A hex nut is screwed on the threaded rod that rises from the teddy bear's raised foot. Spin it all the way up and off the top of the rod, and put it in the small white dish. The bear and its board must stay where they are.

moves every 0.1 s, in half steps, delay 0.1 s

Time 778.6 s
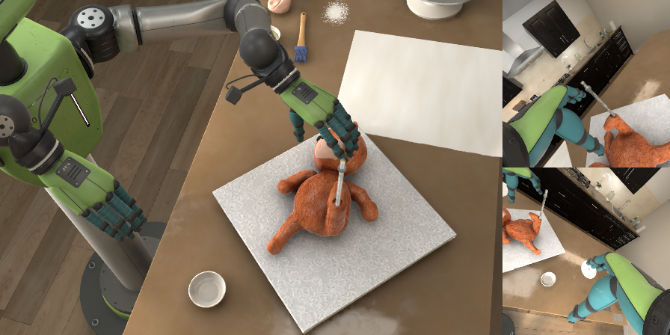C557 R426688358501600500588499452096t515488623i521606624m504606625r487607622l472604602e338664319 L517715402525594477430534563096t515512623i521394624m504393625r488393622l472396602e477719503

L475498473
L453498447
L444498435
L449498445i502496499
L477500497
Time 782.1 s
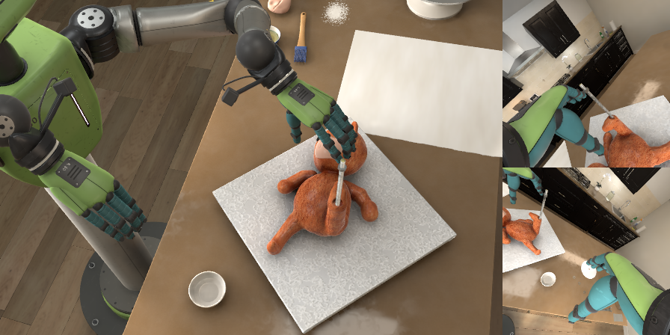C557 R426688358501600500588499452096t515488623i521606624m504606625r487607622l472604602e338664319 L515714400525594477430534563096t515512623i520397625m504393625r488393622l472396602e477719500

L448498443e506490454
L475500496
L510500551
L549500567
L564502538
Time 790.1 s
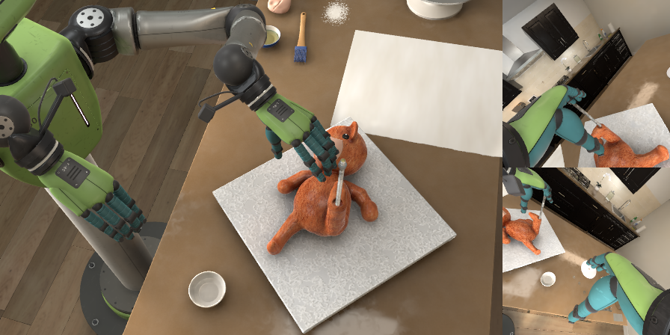C557 R425688357501600500588499452096t515488623i521606624m504606625r487607622l472604602e338664319 L506712392525594477430534563096t515512623i522394624m504394625r488393622l472396602e479718493

L564500538
L525500491
L474500456
L446500437
L446500442i503495499
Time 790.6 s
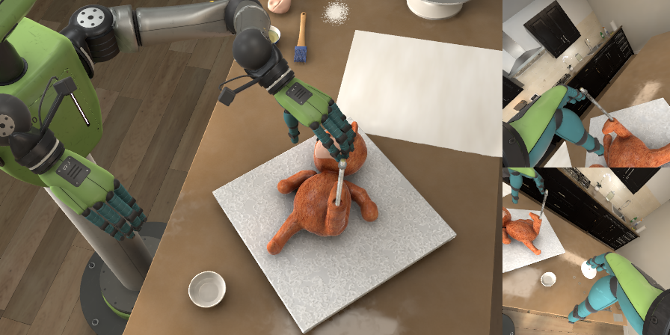C557 R426688358501600500588499452096t515488623i521606624m504606625r487607622l472604602e339664319 L513711398525594477429534562096t515512623i518399625m504394625r488393622l472396602e478718498

L474500495
L509500550
L549500564
L565500541e494498536
L525500491
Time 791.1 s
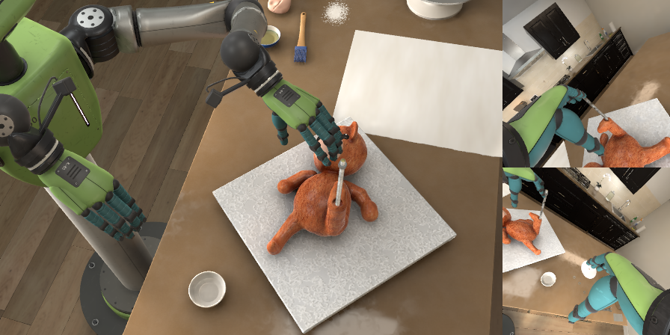C557 R426688358501600500588499452096t515488623i521606624m504606625r487607622l472604602e339664319 L512711400526594477430534562096t515512623i521395625m504394625r488393622l472396602e478719499

L472498458
L444500438
L446502439i504494498
L473502492i501497499
L510500551i500498499
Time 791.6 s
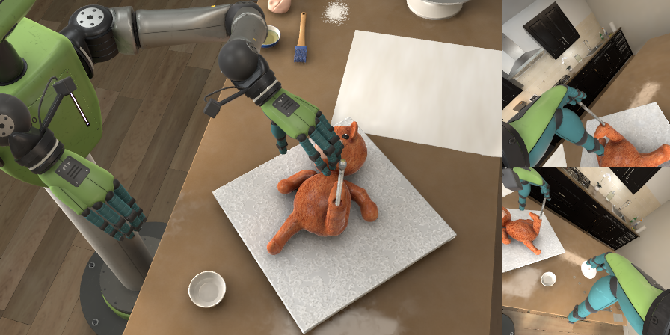C557 R426688358501600500588499452096t515488623i521606624m504606625r487607622l472604602e339664319 L507711391525594477430534562096t515512623i521396625m504394625r487395622l472396602e479717492

L549498567
L568500543
L548502517i500497499e496496518
hold
hold
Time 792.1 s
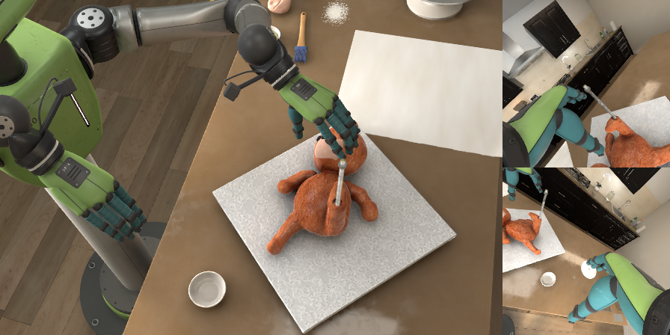C557 R426688357501600500588499452096t515488623i521606624m504606625r487607622l472604602e339664319 L518711402525594477430534563096t515512623i521398625m504394625r488393622l472396602e477718501

L498500499
hold
hold
hold
L477502474
L453502450
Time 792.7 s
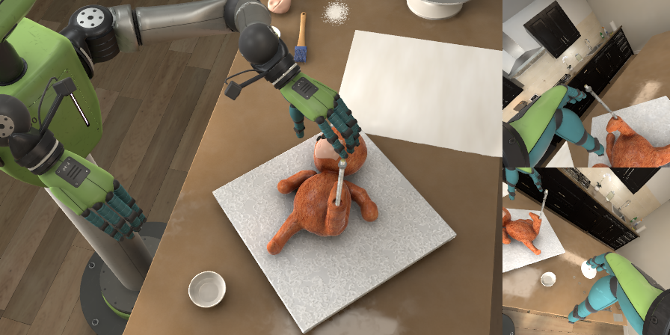C557 R426688358501600500588499452096t515488623i521606624m504606625r487607622l472604602e339664319 L518711402525594477430534563096t515512623i521396625m504394625r488393622l472396602e477718502

L441502436
L448500443i502495499
L477500497i501498499
L513500554i500499500
L549498567
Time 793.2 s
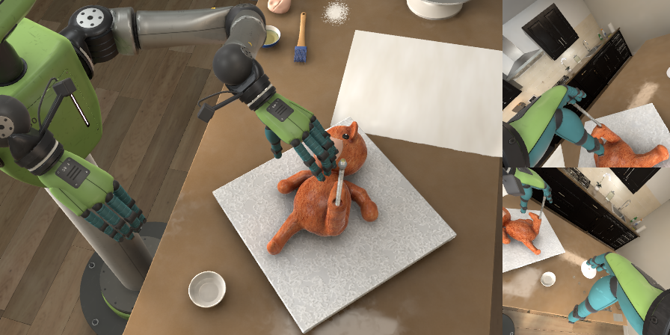C557 R425688357501600500588499452096t515488623i521606624m504606625r487607622l472604602e339664319 L506711392526594478430534563096t515512623i521394624m504394625r488393622l472396602e479718493

L564500538e494498533
L526500493
L472498458
L444500438
L448500443
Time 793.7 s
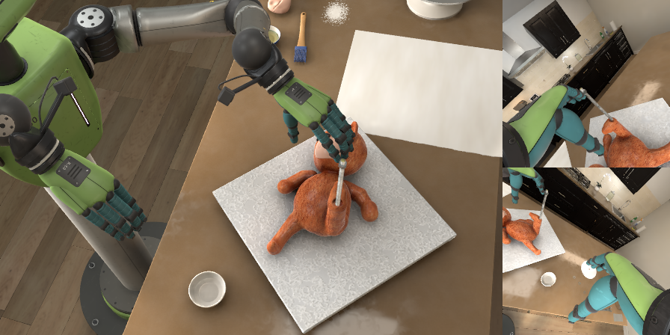C557 R426688358501600500588499452096t515488623i521606624m504606625r487607622l472604602e339664319 L513711398525594477430534562096t515512623i519397625m504394625r488393622l472396602e478718497

L477500497
L512500553
L549500567
L565500541
L525500491e501494496
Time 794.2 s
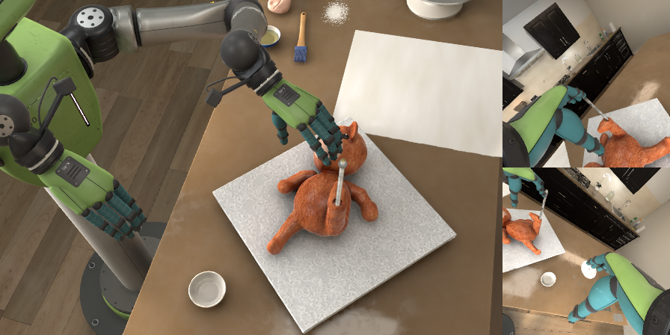C557 R426688358501600500588499452096t515488623i521606624m504606625r487607622l472604602e339664319 L511711400526594477430534562096t515512623i521394624m504394625r488393622l472396602e478719500

L474498456e506490467
L444498438e507492449
L448500443i502496499
L477500497
L511500554
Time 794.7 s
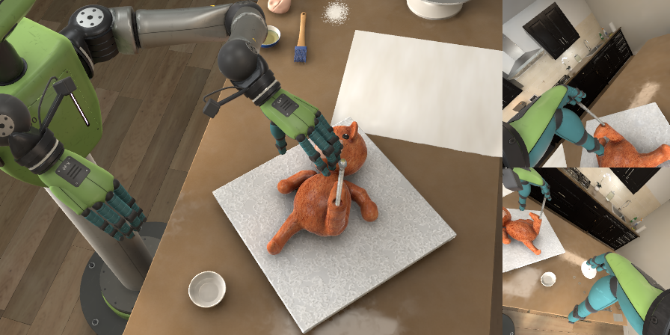C557 R426688358501600500588499452096t515488623i521606624m504606625r487607622l472604602e339664319 L507711391525594477430534562096t515512623i521394624m504394625r487395622l472396602e479717492

L548500566i500501500
L564500538
L526502493
L472498458
L446496437i501499500e507490449
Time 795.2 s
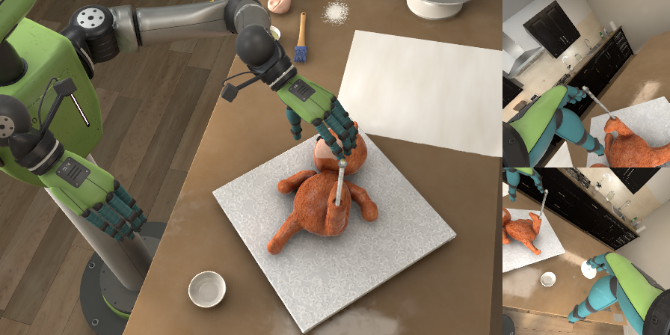C557 R426688358501600500588499452096t515488623i521606624m504606625r487607622l472604602e339664319 L515711400525594477430534563096t515512623i520396624m504394625r488393622l472396602e478718500

L448500443e505488455
L477502497i500499500
L511500554
L549500567
L564500538
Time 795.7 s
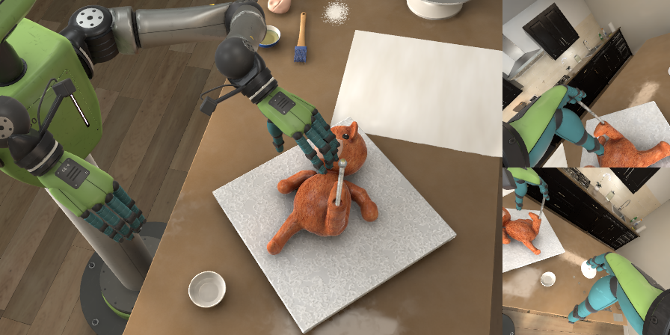C557 R426688357501600500588499452096t515488623i521606624m504606625r487607622l472604602e339664319 L508711396526594477430534563096t515512623i521394624m504394625r488393622l472396602e478717497

L526500493
L472498458
L444498438
L448500443i502496499
L475502496i500499500
